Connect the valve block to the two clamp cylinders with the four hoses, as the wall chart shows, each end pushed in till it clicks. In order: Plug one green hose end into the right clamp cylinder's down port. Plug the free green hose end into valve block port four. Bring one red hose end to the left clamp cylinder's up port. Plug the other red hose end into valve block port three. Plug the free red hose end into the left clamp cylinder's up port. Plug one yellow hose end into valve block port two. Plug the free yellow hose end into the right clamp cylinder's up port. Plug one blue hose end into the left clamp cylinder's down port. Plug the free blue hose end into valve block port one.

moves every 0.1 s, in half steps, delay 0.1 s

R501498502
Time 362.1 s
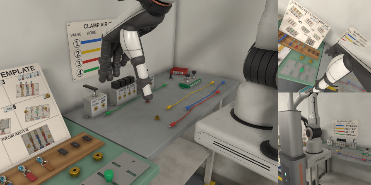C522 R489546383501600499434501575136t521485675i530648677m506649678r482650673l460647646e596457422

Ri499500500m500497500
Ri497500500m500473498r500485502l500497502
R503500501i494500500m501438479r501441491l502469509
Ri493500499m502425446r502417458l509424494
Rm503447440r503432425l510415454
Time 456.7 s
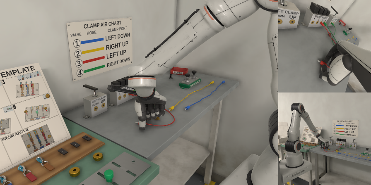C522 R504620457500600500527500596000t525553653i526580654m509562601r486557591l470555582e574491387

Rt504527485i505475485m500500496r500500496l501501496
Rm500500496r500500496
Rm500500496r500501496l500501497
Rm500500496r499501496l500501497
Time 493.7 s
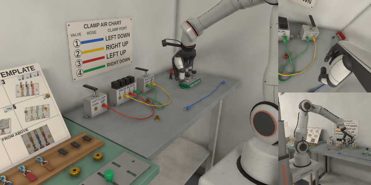C522 R548594520503599490491510599011t524543655i525590656m509561605r486557594l469555585e592488405

R524500466503460503500
R523498469503462503500
R523498469501464504500
R523504469502464506500
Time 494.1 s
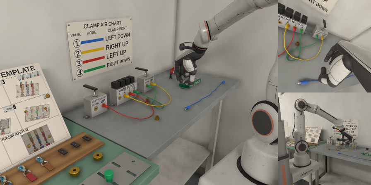C522 R554594513504600495460506591011t524543655i525590656m509561605r486557594l469555585e596488396

R521514469502464506500
R521522469502464506500
R520538472501466504500
R519556474501468504500
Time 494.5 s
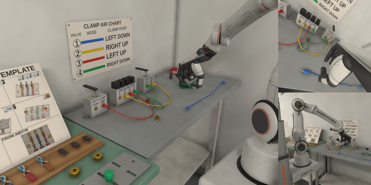C522 R559597507502600499436502577011t524543655i525590656m509561605r486557594l469555585e597487393

R516558480499476504500
R511542488499486503500
R506520494500492500500
hold
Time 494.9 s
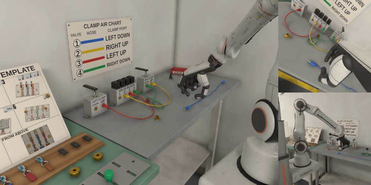C522 R562608502500600500424500564011t524543655i525590656m509561605r486557594l469555585e596488398

hold
hold
R490512491498502501500
R481526483
R478538480
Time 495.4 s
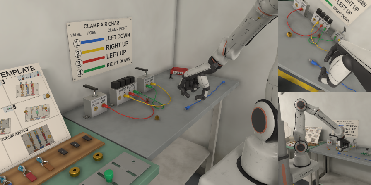C522 R561609501500600500423500564011t524543655i525590656m509561605r486557594l469555585e596488399

R481538481
R487536486
R494526494
R499516496
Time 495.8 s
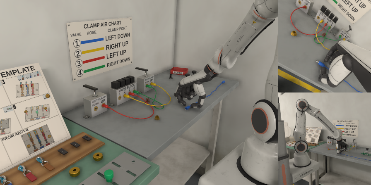C522 R557618498500600499423501564011t524543655i525590656m509561605r486557594l469555585e596488401

Ri499501501
hold
Rt500502501i500499502
Rt500505500i500497501
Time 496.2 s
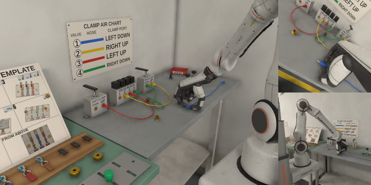C522 R557619498500600500423500564010t524543654i525589655m509561605r486557594l469555585e596488402

hold
R501504497t500504500i500496501
hold
R501504497500500500500t500502500i500496501
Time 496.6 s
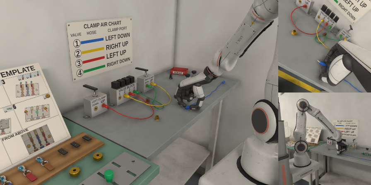C522 R557619498500600500423500564004t524549655i525586656m509561605r486557594l469555585e596488402

Rt500502500i500496501
Rt500503500i500496501
Rt500503500i500496501
Rt501504498i501496499r500500499
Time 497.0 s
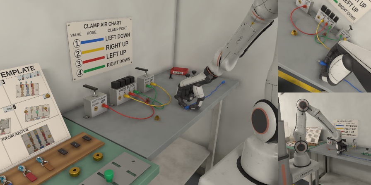C522 R557619498499600500423500564000t524550655i526582656m509561605r486557594l469555585e596488402

Rt502515492i503486492m500501497r500501496l501501497
Rt504525485i505477485m500500495r500500496l501501496
Rt504526484i505475484r500500496
Rt504526486i505475485m500500495r500500496l501501496
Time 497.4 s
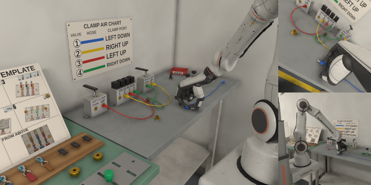C522 R557619497500600500423500564000t525554652i526580655m509562601r486557590l470556581e596488402

Rm500500496r500500496
Rm500500496r500501496l501501497
Rm500500496r500501496l500501497
R502498499
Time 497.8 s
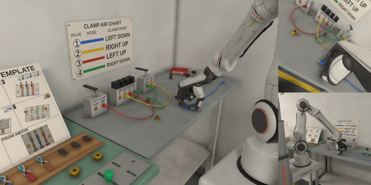C522 R557619497500600500423500564000t524554652i526580655m509562596r486558585l470557577e596488402

R499482498m500500496r499501496l500501497
R495462493499504498500
R485440480497510497500i506475484m500501497r499501497l500501497
R474426469494514494500
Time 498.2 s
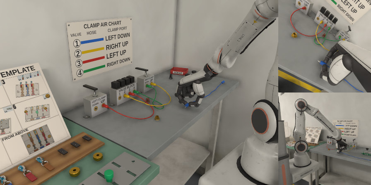C522 R556614496500600499425501566000t524554653i526580655m509562591r486559581l469559574e596488399

R470422464493516492500m500502498r500502499
R469420464493518492500
R468418462491520493500
R465412459491522493500
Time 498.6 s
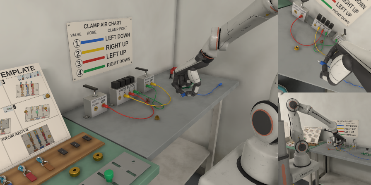C522 R550597488505600494434507574000t524554653i526580655m509564589r486560580l469559572e600488382

R462408456491522493500
R458410453490522495500
R453418451490524495500
R444426443492524494500
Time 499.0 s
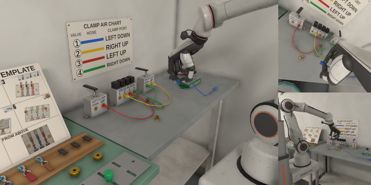C522 R541578478507599487448514584000t524554653i526580655m509564589r486560580l469559572e608491373

R434440438494522496500
R427454434496522499500
R422468434496522501500
R419478431498522501500
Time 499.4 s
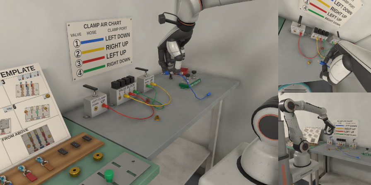C522 R527566464506598484463518591000t524554653i526580655m509564589r486560580l469559572e615491375

R416484429498520501500
R416486429499520503500
R416486428499520503500
R418486429500520500500i506474483r500501499
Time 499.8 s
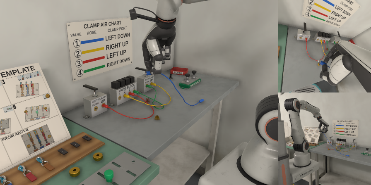C522 R508563449503599484479516596000t524554653i526580655m509564589r486560580l469559572e614490385

R419488431500520500500
R417488431499520503500
R417496438501520502500
R416508447503524501500
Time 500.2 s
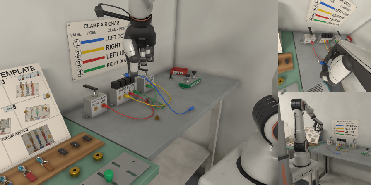C522 R490560434500599486494514599000t524554653i526580655m509564589r486561579l469559572e601488393

R423528472504528501500
R439548506509528501500
R459560533511524501500
R478562548510518499500
